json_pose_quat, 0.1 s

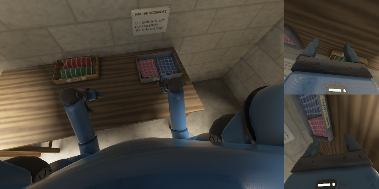R 484 -218 160, 62 0 -79, -79 -1 -62, 80. L 467 212 151, 44 -14 -89, 0 99 -15, 80. Base. Camera 94 -13 770, 47 -9 -88, -19 -98 0
{"right": {"position": [0.484, -0.218, 0.160], "rotation": [0.231, -0.670, 0.666, -0.231], "gripper": 0.080}, "left": {"position": [0.467, 0.212, 0.151], "rotation": [0.223, -0.017, 0.972, -0.075], "gripper": 0.080}, "base": [0.000, 0.000, 0.000]}

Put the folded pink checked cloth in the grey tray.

{"right": {"position": [0.471, -0.219, 0.157], "rotation": [0.230, -0.670, 0.667, -0.231], "gripper": 0.082}, "left": {"position": [0.460, 0.213, 0.148], "rotation": [0.224, -0.017, 0.972, -0.071], "gripper": 0.082}}
